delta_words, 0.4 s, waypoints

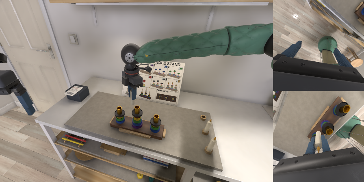R -20 375 523, 0 100 -1, 56 -1 -83, 19. L -375 259 283, 0 100 0, 100 0 4, 110. Camera 585, 0 55 83, 100 0 0

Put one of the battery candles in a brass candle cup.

R left 70 down 5 near 6 ccw 7 close 19 L right 0 tipaway 0
